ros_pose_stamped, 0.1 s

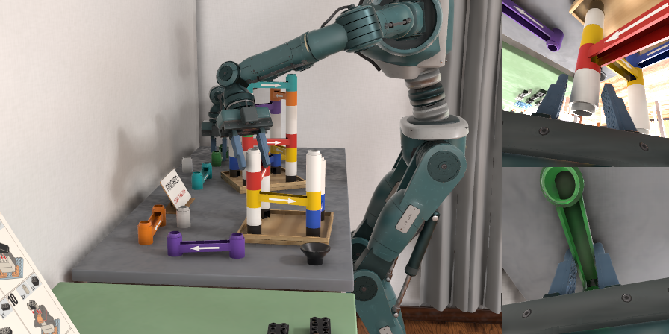R 601 -246 19, 1 0 -100, -100 2 -1, 23. L 389 549 175, -27 48 -84, -87 -49 1, 45. Base. Camera 221 1978 486, 12 -97 -22, -99 -12 -1
right_pose: {position: {x: 0.6006, y: -0.2462, z: 0.0192}, orientation: {x: -0.701, y: 0.713, z: -0.001, w: 0.003}}
right_gripper: {position: 0.0229}
left_pose: {position: {x: 0.3890, y: 0.5489, z: 0.1748}, orientation: {x: -0.826, y: 0.485, z: 0.249, w: 0.142}}
left_gripper: {position: 0.0446}
base: {forward: 0.0000, left: 0.0000, turn_left: 0.000}

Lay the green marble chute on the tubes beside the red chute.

right_pose: {position: {x: 0.6007, y: -0.2463, z: 0.0213}, orientation: {x: -0.701, y: 0.713, z: -0.001, w: 0.003}}
right_gripper: {position: 0.0000}
left_pose: {position: {x: 0.3890, y: 0.5488, z: 0.1775}, orientation: {x: -0.826, y: 0.485, z: 0.249, w: 0.142}}
base: {forward: 0.0000, left: 0.0001, turn_left: 0.000}
